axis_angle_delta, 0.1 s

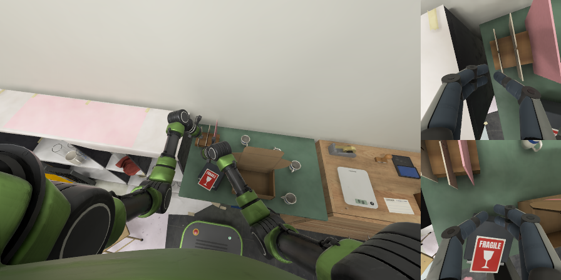R 503 47 126, 30 -20 -93, -8 -98 18, 9, tips 0 -13 145, 12 13 146, -12 13 146. L 617 183 155, 39 10 -91, -30 -92 -24, 9, tips 0 14 145, 12 -13 146, -12 -13 146. Base. Camera 103 12 984, 51 8 -86, 15 -99 0

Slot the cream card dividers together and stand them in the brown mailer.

right position: 0.2 -0.1 0.1; rotation: 0.13 -0.99 -0.03 0.3; gripper: 1.3; thumb: 0.0 -0.2 0.1; index: 0.0 0.1 0.0; middle: 0.0 0.1 0.0
left position: 0.2 -1.0 -2.0; rotation: -0.27 0.61 0.74 18.6; gripper: 1.3; thumb: 0.0 0.2 0.1; index: 0.0 -0.2 0.1; middle: 0.0 -0.2 0.1
base: 0.0 0.0 0.0
